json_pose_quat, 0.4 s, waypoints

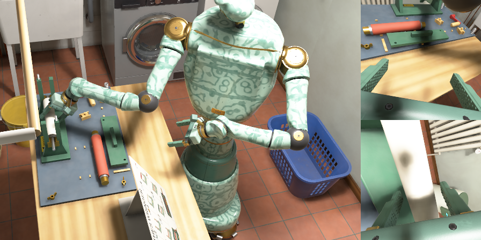R 387 -677 109, 36 -54 -77, 41 -64 64, 66. L 330 -137 173, 0 -85 -53, -100 -1 1, 110. Base. Camera 1549 125 1532, -69 -14 -71, -29 95 9
{"right": {"position": [0.387, -0.677, 0.109], "rotation": [0.328, 0.901, 0.266, 0.101], "gripper": 0.066}, "left": {"position": [0.330, -0.137, 0.173], "rotation": [0.344, 0.623, -0.616, 0.339], "gripper": 0.110}, "base": [0.000, 0.000, 0.000]}

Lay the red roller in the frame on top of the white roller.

{"right": {"position": [0.369, -0.632, 0.156], "rotation": [0.318, 0.881, 0.343, 0.071]}}
